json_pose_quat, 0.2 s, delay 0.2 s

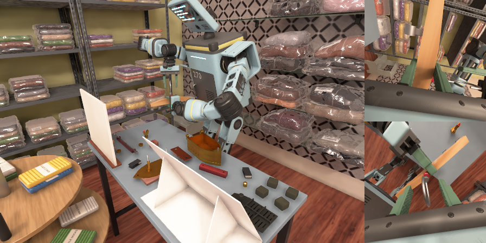R 297 -41 295, 1 1 -100, 88 -47 0, 56. L 323 -37 203, 1 -100 -1, -1 -1 100, 35. Base. Camera 816 1106 609, -42 -81 -40, -88 47 -3
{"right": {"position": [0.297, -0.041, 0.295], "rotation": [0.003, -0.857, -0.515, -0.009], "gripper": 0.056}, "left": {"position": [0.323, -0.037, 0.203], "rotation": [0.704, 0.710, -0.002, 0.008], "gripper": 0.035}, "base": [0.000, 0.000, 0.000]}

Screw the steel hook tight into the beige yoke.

{"right": {"position": [0.270, -0.049, 0.302], "rotation": [0.003, -0.860, -0.511, -0.008]}, "left": {"rotation": [0.705, 0.709, -0.001, 0.007], "gripper": 0.000}}
